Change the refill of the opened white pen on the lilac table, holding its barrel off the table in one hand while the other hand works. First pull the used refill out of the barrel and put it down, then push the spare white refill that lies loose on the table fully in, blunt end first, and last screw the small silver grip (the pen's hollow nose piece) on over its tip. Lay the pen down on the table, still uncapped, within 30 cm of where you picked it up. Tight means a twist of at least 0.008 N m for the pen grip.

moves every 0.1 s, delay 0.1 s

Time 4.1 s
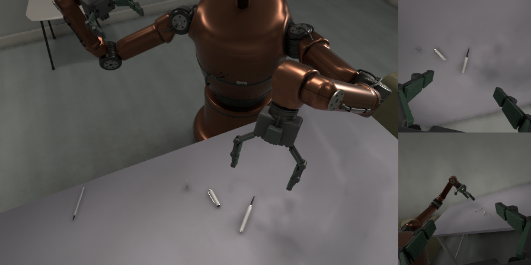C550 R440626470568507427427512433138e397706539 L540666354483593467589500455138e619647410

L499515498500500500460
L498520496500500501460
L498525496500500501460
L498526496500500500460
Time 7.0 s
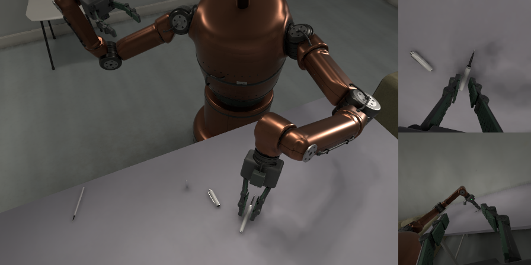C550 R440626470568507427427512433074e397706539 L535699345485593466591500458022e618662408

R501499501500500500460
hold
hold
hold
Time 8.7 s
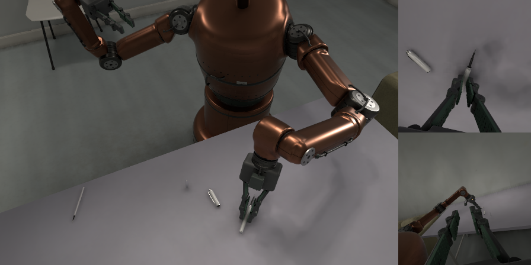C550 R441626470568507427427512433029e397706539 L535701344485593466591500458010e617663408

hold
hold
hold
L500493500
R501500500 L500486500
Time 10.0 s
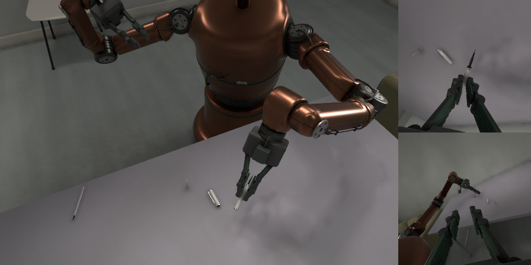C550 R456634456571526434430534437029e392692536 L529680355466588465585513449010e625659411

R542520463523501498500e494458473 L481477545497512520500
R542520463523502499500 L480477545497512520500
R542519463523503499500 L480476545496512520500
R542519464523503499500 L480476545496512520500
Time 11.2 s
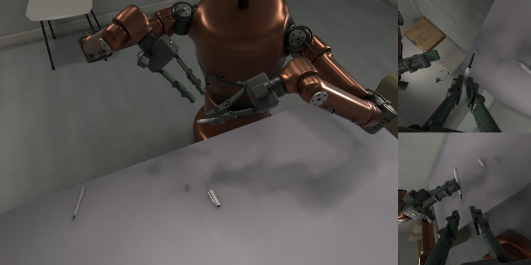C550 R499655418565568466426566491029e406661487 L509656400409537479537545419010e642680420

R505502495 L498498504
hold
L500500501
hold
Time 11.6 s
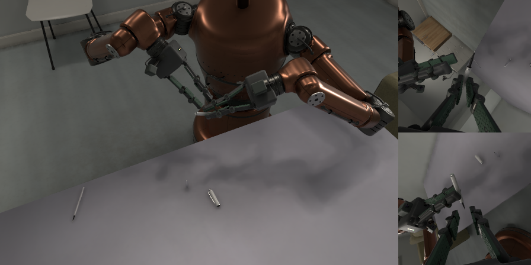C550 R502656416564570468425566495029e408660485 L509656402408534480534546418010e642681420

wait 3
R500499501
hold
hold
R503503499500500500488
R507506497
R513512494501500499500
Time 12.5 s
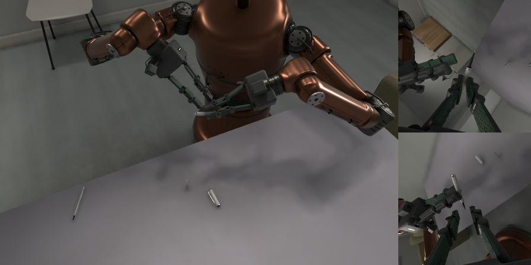C550 R503657416564570467425566495025e408661485 L509656402408534480535546418010e642681420

R517515492
R516516493
R513513494
R508507497
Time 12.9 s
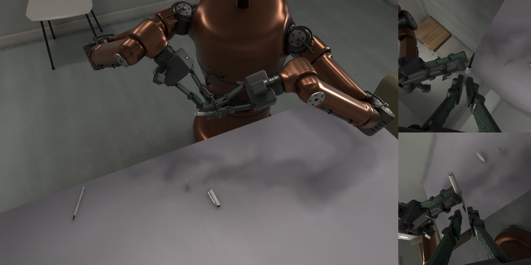C550 R508662413564569468426567495017e410663482 L509656402408534480535546418010e642681420

R505503498
R502501499
hold
hold
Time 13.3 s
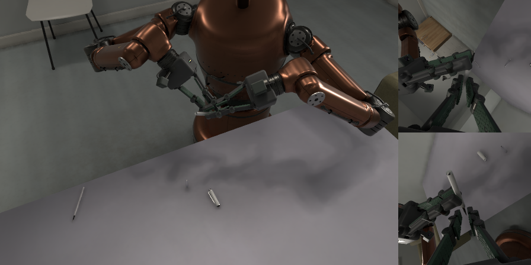C550 R509663412565569468426567495017e411664481 L509656402408534480535546418010e642681420

R500500501500500500482
hold
hold
hold
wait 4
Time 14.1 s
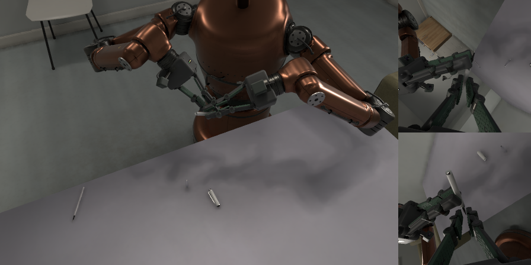C550 R509663412565569468426567495005e411664481 L509656402408534480535546418010e642681420

hold
hold
hold
hold
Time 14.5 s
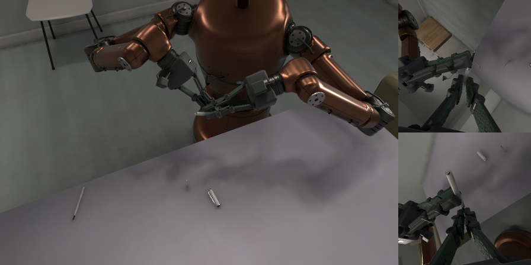C550 R509663412565569468426567495004e411664481 L509656402408534481535546418010e642681420

hold
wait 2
R501501502
R504504505
R507508509
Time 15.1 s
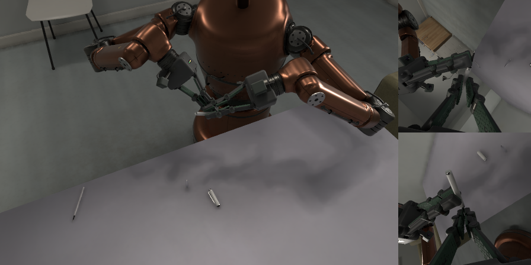C550 R510664413565569468426567495004e411664482 L509656402408534480535546418010e642681420

R512514514
R516519518
R520523522
R521524523
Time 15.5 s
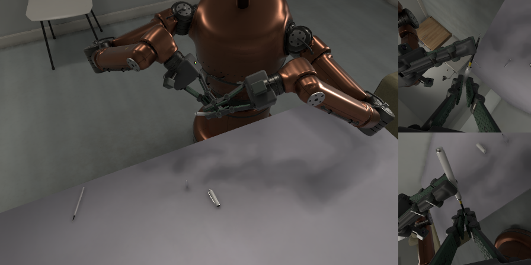C550 R515670419564569468426567495004e410667483 L509656402408534480535546418010e642681420

R520524523501500499500
R517522519502502499500
R507518510504505499500
R496513499507509499500
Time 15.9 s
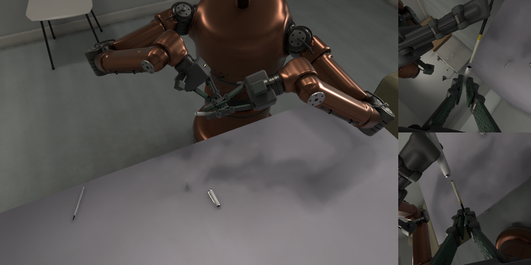C550 R521678425564569467426567498004e410670484 L509656402408534480535546418010e642681420

R484508488510514497500
R477505481512517496500
R473503478512519496500
R472502477512519496500
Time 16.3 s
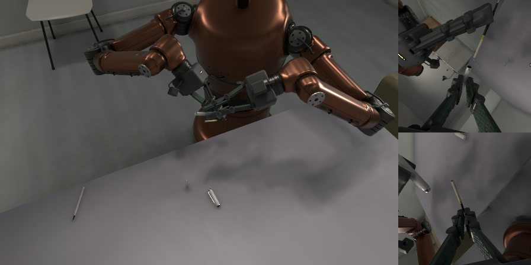C550 R514680420561571465431569521004e408670486 L509656402408534480535546418010e642681420

R472502477512520496500
R472502477511520496500
R472502477511520496500
R472502477510520496500
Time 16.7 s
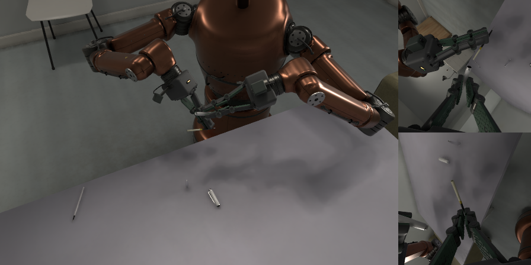C550 R504681411556574462443567547004e406668488 L509656402408534480535546418010e642681420

R473502477510520495500
R473502477510520495500
R473502477510520495500
R472502477510520495500
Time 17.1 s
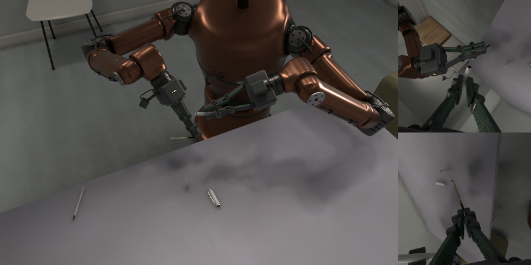C550 R494682403551576458461563567004e406666488 L509656402408534480535546418010e642681420

R472502477509520495500
R472502477509520495500
R473502477508521494500
R473502477508521494500
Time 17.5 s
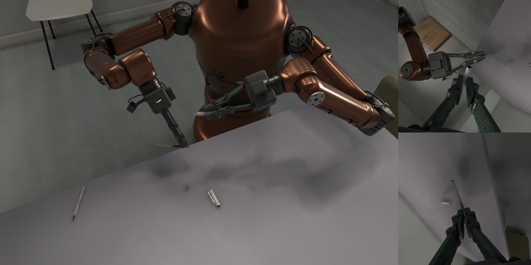C550 R484683394545577456484556581004e406664488 L509656402408534480535546418010e642681420

R473502478508521494500
R472502477508521494500
R473502477508521494500
R473502477507521494500
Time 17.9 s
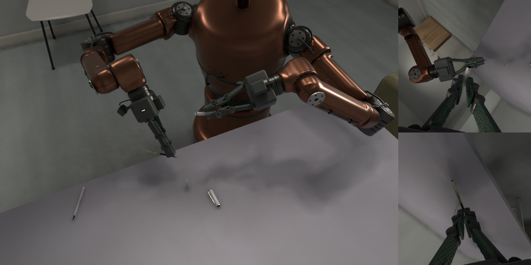C550 R474684386539579453510547588004e407663487 L509656402408534480535546418010e642681420

R473502478506521493500
R473502478506521493500
R472502477506521493500
R473502477506521493500
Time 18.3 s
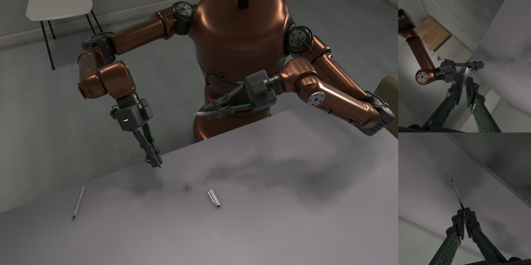C550 R465685378534580450536538585004e408662485 L509656402408534480535546418010e642681420

R473502477505521493500
R473502477505521493500
R472502477505521493500
R473502477504521493500
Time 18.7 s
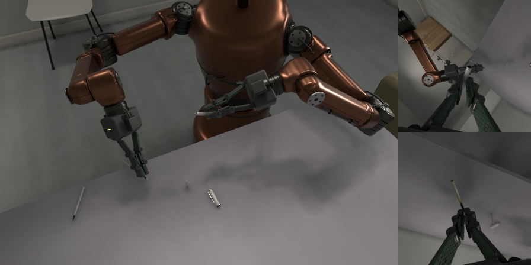C550 R455686369528581448560527575004e411661482 L509656402408534480535546418010e642681420

R472501478504522493500
R472501478503522492500
R472502477503522492500
R473503477503521492500
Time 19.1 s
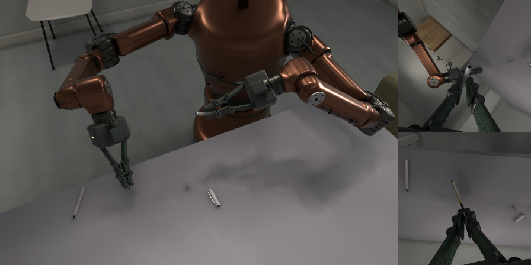C550 R445687361522581446580517558004e414659478 L509656402408534480535546418010e642681420

R473502477503521492500
R473501477502521492500
R473503478502521492500
R475504480501520493500
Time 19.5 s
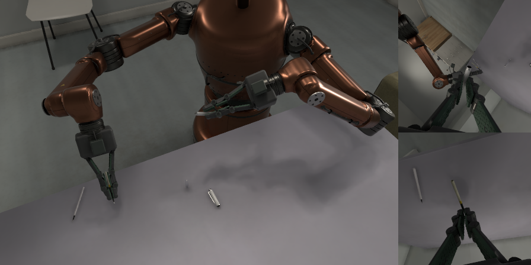C550 R435688353516581444593506536004e419658473 L509656402408534480535546418010e642681420

R481508484501515495500
R487510489500511497500
R494510495
R498506498
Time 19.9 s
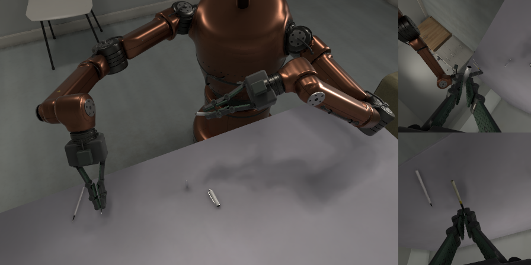C550 R430691348512581443598500521004e422658470 L509656402408534480535546418010e642681420

R500502500
R500500501
hold
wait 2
R500504500
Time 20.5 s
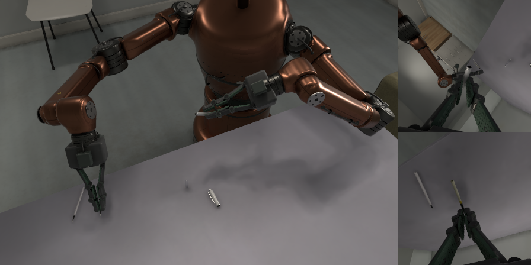C550 R430692348512581442598501521004e422659471 L509656402408534480535546418010e642681420

R500509500
R500516500
R500519501
R500517501
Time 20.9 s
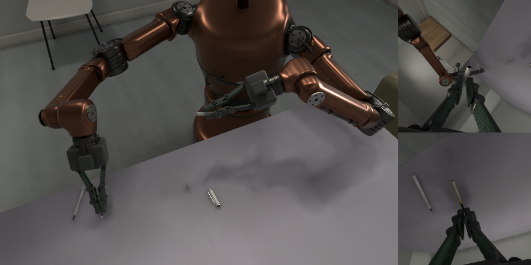C550 R430697348512581442598501521004e422661471 L509656402408534480535546418010e642681420

R500513501
R500508501
hold
R500500500
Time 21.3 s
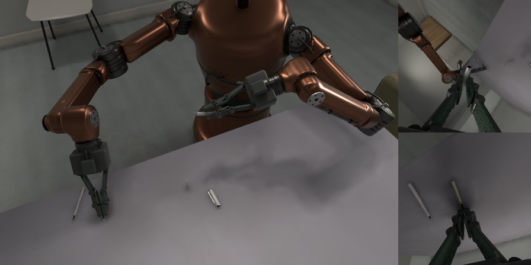C550 R429701348512581442598500521004e421663472 L509656402408534480535546418010e642681420

R500499500500500500510
R501499500500500500509
hold
hold
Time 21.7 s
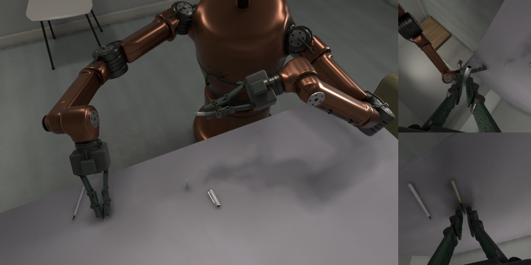C550 R430701348512581442598500521015e421663471 L509656402408534480535546418010e642681420

hold
hold
hold
R500495500
R498490500500501500507
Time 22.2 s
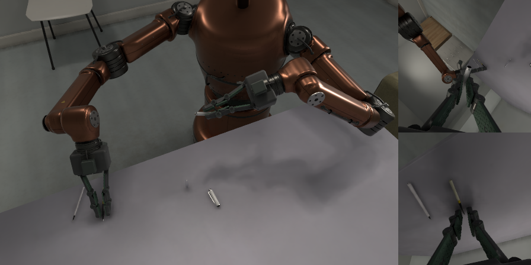C550 R430701348512581442598500521015e421663471 L509656402408534480535546418010e642681420

R490483500500504500500
R480481501500507500500
R464485501500513500500
R454490501500517500500
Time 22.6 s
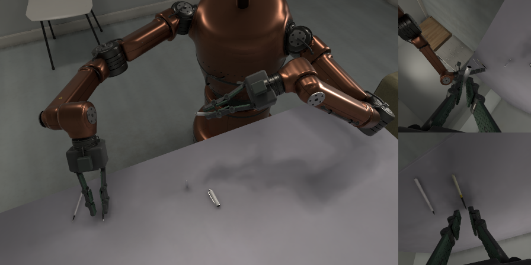C550 R425695348509581442599500515022e421659471 L509656402408534480535546418010e642681420

R454494501500517500500
R463496501500514500500
R477498501500509500500
hold
